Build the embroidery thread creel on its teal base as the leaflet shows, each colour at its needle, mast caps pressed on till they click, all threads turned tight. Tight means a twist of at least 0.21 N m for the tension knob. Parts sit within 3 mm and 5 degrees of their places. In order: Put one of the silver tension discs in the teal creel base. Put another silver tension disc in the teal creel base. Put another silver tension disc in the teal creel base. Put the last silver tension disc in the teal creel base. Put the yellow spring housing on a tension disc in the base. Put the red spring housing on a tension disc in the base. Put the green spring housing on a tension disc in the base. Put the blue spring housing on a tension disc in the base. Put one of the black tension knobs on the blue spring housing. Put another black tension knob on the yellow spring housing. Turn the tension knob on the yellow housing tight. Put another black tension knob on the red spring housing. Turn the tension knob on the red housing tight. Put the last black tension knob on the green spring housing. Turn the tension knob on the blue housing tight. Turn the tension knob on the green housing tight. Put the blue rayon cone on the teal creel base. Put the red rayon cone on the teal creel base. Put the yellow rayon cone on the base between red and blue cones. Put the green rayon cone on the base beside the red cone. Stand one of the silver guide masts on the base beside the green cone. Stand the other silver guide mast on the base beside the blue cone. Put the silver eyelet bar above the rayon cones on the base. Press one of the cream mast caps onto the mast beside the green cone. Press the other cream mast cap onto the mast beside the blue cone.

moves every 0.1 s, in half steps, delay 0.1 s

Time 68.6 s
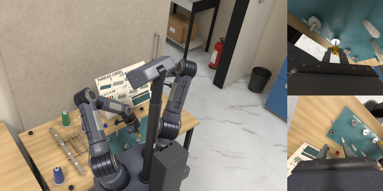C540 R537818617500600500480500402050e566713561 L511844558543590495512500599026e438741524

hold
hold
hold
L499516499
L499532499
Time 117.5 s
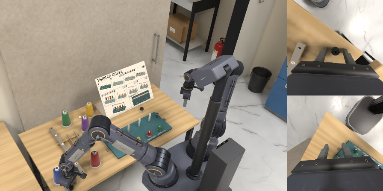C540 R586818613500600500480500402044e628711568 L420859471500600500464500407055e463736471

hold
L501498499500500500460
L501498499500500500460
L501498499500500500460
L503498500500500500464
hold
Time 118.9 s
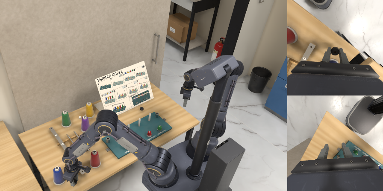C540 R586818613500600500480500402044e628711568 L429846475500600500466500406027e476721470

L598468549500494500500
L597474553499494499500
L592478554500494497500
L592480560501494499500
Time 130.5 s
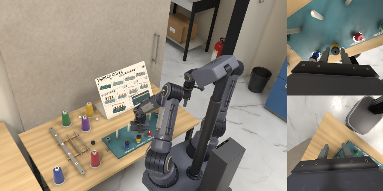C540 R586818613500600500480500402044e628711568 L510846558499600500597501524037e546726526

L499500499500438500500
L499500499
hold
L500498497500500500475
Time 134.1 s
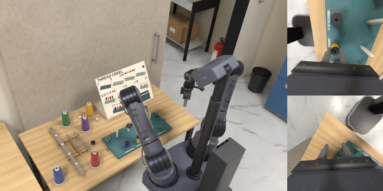C540 R586818613500600500480500402044e628711568 L510847558500600499451501587027e495725514

L500500497500608500500
L500500497500610500500
L500500497501608499500
L500500497501608499500
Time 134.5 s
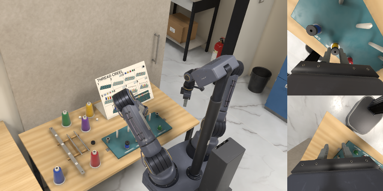C540 R586818613500600500480500402044e628711568 L510847558500600499538501592027e485730511

L500500497500606500500
L500500497500610500500
L500500497500608500500
L500500497500608500500
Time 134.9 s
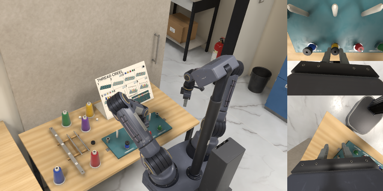C540 R586818613500600500480500402044e628711568 L510847558500600499589501546027e481734510

L499500496500608500500
L499498496500600500500
L499498496500562500500
L499498496500522500500
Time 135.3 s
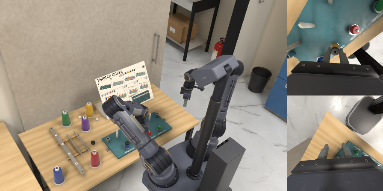C540 R586818613500600500480500402044e628711568 L510847558499600500597501474027e475739509

hold
hold
L499498496500498500510
hold
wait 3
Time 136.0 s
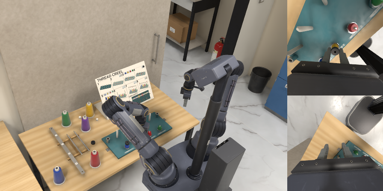C540 R586818613500600500480500402044e628711568 L510847558499600500595501470027e475739509

hold
L501500499501492499500
L500500500501456499500
L501498499500416500500
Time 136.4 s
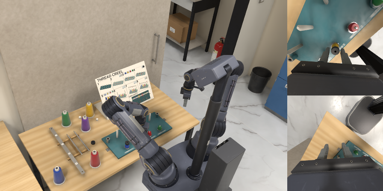C540 R586818613500600500480500402044e628711568 L510847558500600500597500476037e475738508

L501498499500396500500
L501498499500392500500
L500498497500394500500e521484507
L500498497500390500500
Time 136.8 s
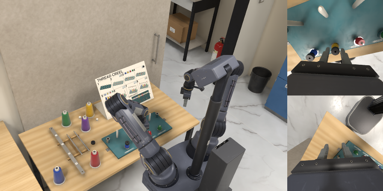C540 R586818613500600500480500402044e628711568 L510847558500600500592500540037e480735510

L500500497500392500500
L501500499500392500500
L501498499500392500500
L500498497500394500500
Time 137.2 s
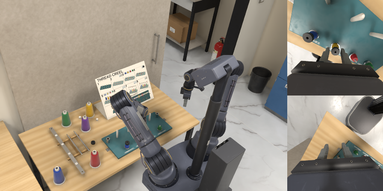C540 R586818613500600500480500402044e628711568 L510847558500600500535500594037e485731511

L500498497500394500500
L501498499500392500500
L501498499500394500500
L499500499500392500500
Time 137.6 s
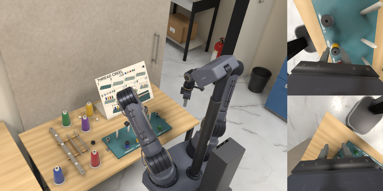C540 R586818613500600500480500402044e628711568 L510847558500600500457500590037e492726513

L499500499500392500500
L500498497500394500500
L501498499500392500500
L500498497500392500500
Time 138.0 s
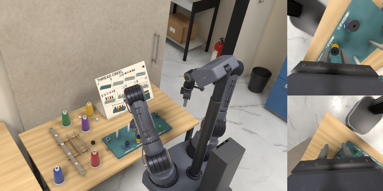C540 R586818613500600500480500402044e628711568 L510847558501600500405501532037e501723515

L500498497500394500500
L500500497500394500500
L500500497500394500500
L500498497500392500500
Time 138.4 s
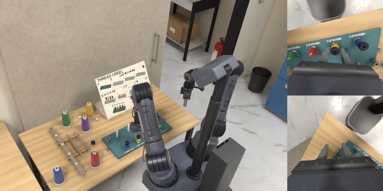C540 R586818613500600500480500402044e628711568 L510847558500600500411500454037e510721517

L500498497500394500500
L500500497500394500500
L499500499500392500500
L500498497500394500500
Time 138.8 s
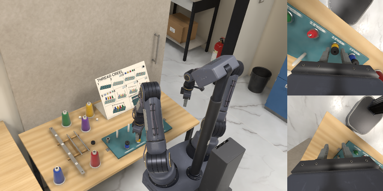C540 R586818613500600500480500402044e628711568 L510847558500600500471500404037e519720520

L500498497500394500500
L500500497500392500500
L500500497500394500500
L500498497501394501500
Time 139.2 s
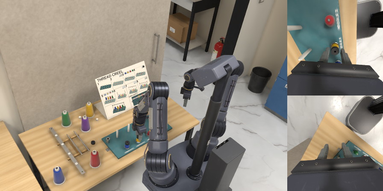C540 R586818613500600500480500402044e628711568 L510847558500600500549500413037e529721522

L500498497501392501500
L500500497500392500500
L500500497500394500500
L500498497500394500500
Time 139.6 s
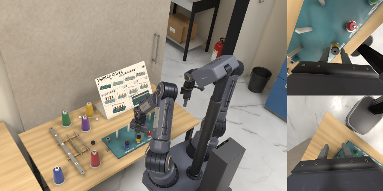C540 R586818613500600500480500402044e628711568 L510847558500600500597500474037e540724524

L500498497500392500500
L499500499500400500500
L499500499500438500500
L500498497500478500500
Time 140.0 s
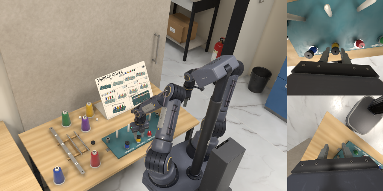C540 R586818613500600500480500402044e628711568 L510847558500600500587500549037e550728527

hold
L500500497500500500475
hold
hold
hold
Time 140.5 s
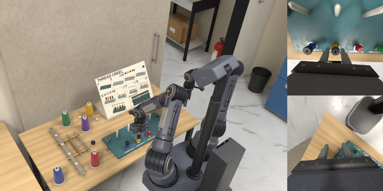C540 R586818613500600500480500402044e628711568 L510847558500600499582500558037e551729527

hold
hold
L499498496501508501500
L499498496500544500500
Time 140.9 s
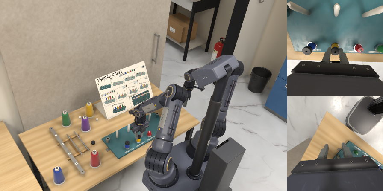C540 R586818613500600500480500402044e628711568 L510847558500600499582500557026e551729527

L499498496500584500500
L499498496500604500500
L499498496500606500500
L499498496500606500500
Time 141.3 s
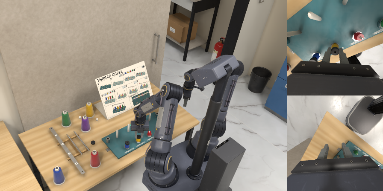C540 R586818613500600500480500402044e628711568 L510847558500600500600500500026e545726526

L499498496500608500500
L499498496500608500500
L499498496500606500500
L499498496500608500500
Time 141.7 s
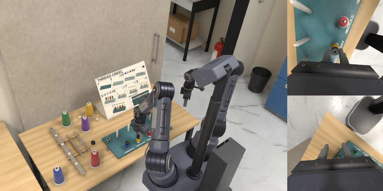C540 R586818613500600500480500402044e628711568 L510847558500600500569500428026e535722523

L499498496500606500500
L499498496500606500500
L499498496500608500500
L499498496500608500500
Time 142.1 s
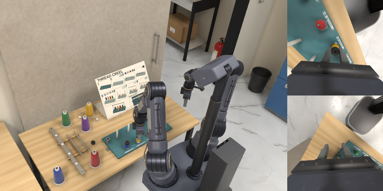C540 R586818613500600500480500402044e628711568 L510847558500600500498500400026e525720521

L497498497500610500500
L497498497500608500500
L500498497500608500500
L500498497500608500500
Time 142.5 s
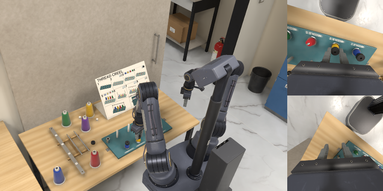C540 R586818613500600500480500402044e628711568 L510847558500600500426500433026e515720519

L500498497500604500500
L500498497500606500500
L500498497500608500500
L500498497500608500500
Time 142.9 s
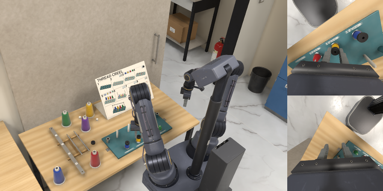C540 R586818613500600500480500402044e628711568 L510847558500600500400500506026e506722517

L500498497500606500500
L500498497500606500500
L500498497500608500500
L500498497500606500500
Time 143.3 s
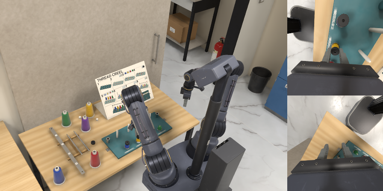C540 R586818613500600500480500402044e628711568 L510847558500600500436500576026e497724514

L500498497500606500500
L500498497500608500500
L500498497500606500500
L500498497500606500500
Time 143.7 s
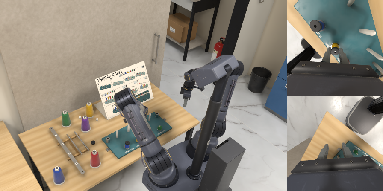C540 R586818613500600500480500402044e628711568 L510847558500600500509500600026e489728512

L500498497500606500500
L500498497500606500500
L500498497500606500500
L500498497500608500500
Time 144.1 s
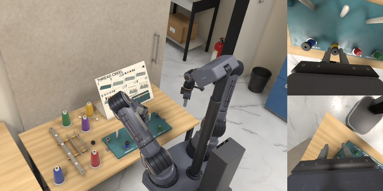C540 R586818613500600500480500402044e628711568 L510847558500600500578500563026e482733511

L500498497500608500500
L499498496500608500500
L499498496500602500500
L499498496500564500500
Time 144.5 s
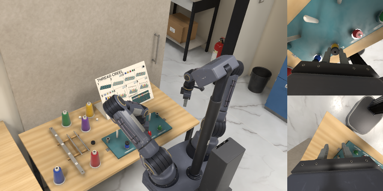C540 R586818613500600500480500402044e628711568 L510847558500600500598500480026e475739509

hold
hold
hold
L499498496500500500511
hold
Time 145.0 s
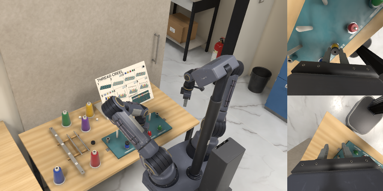C540 R586818613500600500480500402044e628711568 L510847558500600500595500470026e474739508

hold
hold
L501498499500498500500
hold
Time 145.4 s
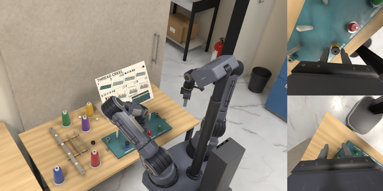C540 R586818613500600500480500402044e628711568 L510847558500600500595500470037e474739508

L501500499500476500500
L500500497500434500500e509492503
L500498497500402500500
L500498497500394500500
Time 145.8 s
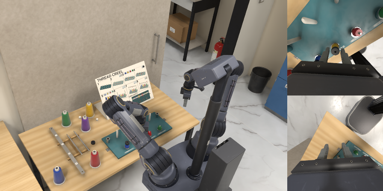C540 R586818613500600500480500402044e628711568 L510847558500600500600500501037e476738509

L501498499500390500500
L501500499500390500500
L500498500500392500500
L500498497500392500500
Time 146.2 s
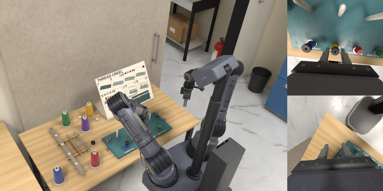C540 R586818613500600500480500402044e628711568 L510847558500600499569500573037e481734510

L500498497500392500500
L500498497500392500500
L500498497500394500500
L500500497500392500500
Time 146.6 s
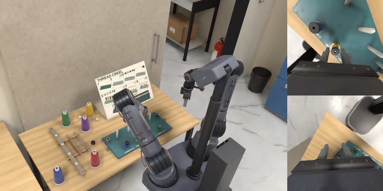C540 R586818613500600500480500402044e628711568 L510847558500600500496500600037e487729512

L501500499500392500500
L501498499500392500500
L500498497500394500500
L500498497500394500500
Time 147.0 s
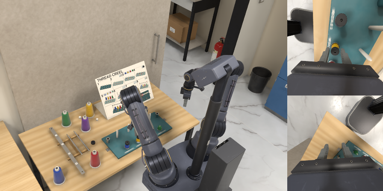C540 R586818613500600500480500402044e628711568 L510847558501600500425500567037e495725514

L500498497500392500500
L500498497500390500500
L501500499500392500500
L500500497500392500500
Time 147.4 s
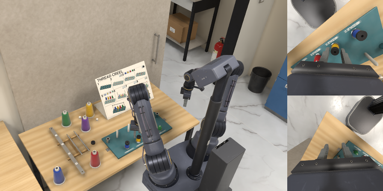C540 R586818613500600500480500402044e628711568 L510847558500600500400500492037e504722516

L499498499500394500500
L500498497500394500500
L500500497500394500500
L500500497500394500500
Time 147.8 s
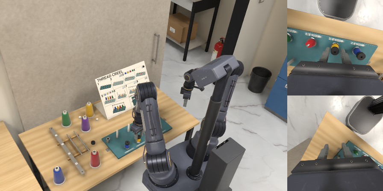C540 R586818613500600500480500402044e628711568 L510847558500600500437500423037e514720518

L500498500500394500500
L500498497500394500500
L500498497500394500500
L500500497500394500500
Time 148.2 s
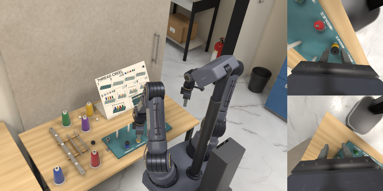C540 R586818613500600500480500402044e628711568 L510847558500600500511500401037e523720521

L500500497500392500500
L500498497501394501500
L500498497501392501500
L500500497500392500500e541512512
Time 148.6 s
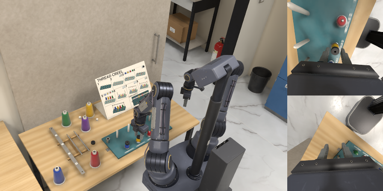C540 R586818613500600500480500402044e628711568 L510847558499600500578501438037e533722523

L500500497500392500500
L499500499500394500500
L500498497500392500500
L500498497501392501500
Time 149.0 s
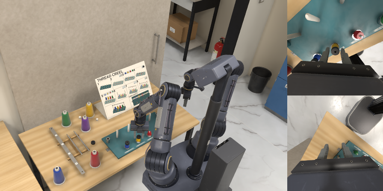C540 R586818613500600500480500402044e628711568 L510847558500600499599500513037e543725526

L500500497501416501500
L500500497500460500500
hold
hold
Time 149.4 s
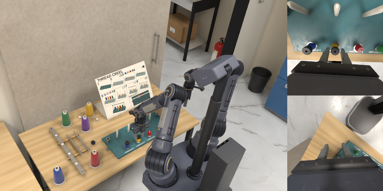C540 R586818613500600500480500402044e628711568 L510847558500600500581500558037e551729527

L497498497500502500475
hold
hold
L500500497
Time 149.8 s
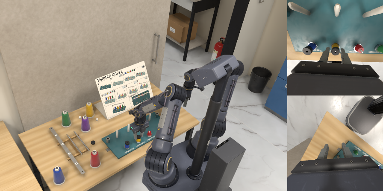C540 R586818613500600500480500402044e628711568 L510847558500600499582500558037e550729527

hold
hold
L499500496500524500500
L499500496500566500500
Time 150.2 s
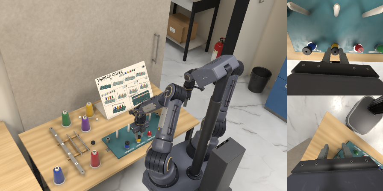C540 R586818613500600500480500402044e628711568 L510847558500600500583500556027e550729527

L499500496500596500500
L499500496500606500500
L499500496500608500500
L499500496500608500500
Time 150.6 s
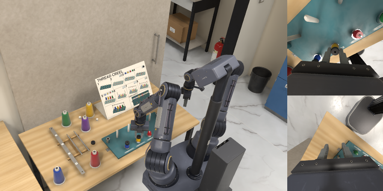C540 R586818613500600500480500402044e628711568 L510847558500600500599500490027e543725525

L499500496500608500500
L499500496500610500500
L499500496500608500500
L499500496500610500500
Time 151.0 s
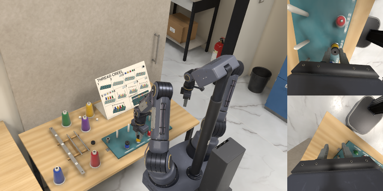C540 R586818613500600500480500402044e628711568 L510847558500600500563500422027e533722523

L499500496500610500500
L497500497500608500500
L497500497500608500500
L497500497500608500500
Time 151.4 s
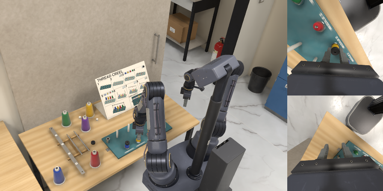C540 R586818613500600500480500402044e628711568 L510847558500600500477500403027e521720520

L497500497500608500500
L497500497500610500500
L497500497499606499500
L499500499499608499500
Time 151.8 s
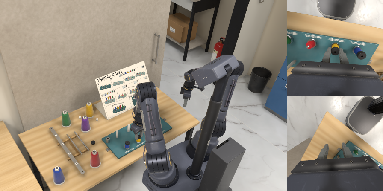C540 R586818613500600500480500402044e628711568 L510847558500600500420500440027e513720518

L499500499500608500500
L499500499500608500500
L500500497500610500500
L500500497500606500500
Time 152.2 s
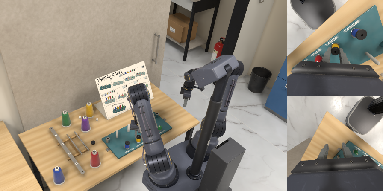C540 R586818613500600500480500402044e628711568 L510847558500600500401500515027e504722516

L500500497501608499500
L500500497501606499500
L500500497500606500500
L500500497500610500500
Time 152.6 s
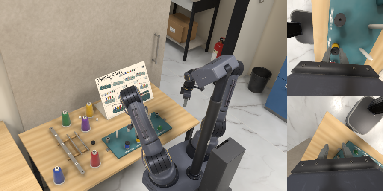C540 R586818613500600500480500402044e628711568 L510847558500600500443500582027e495725514

L500500497500606500500
L500500497500608500500
L500500497500608500500
L500500497500610500500
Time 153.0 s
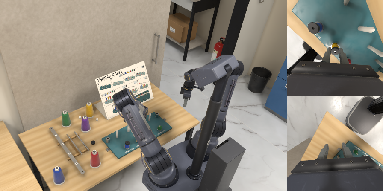C540 R586818613500600500480500402044e628711568 L510847558500600500519500598027e487729512

L500500497500608500500
L500500497500608500500
L500500497500608500500
L500500497500608500500
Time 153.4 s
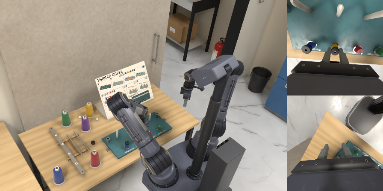C540 R586818613500600500480500402044e628711568 L510847558500600500583500556027e481734510

L499500496500612500500
L499500496500612500500
L499500496500588500500
L499500499500546500500
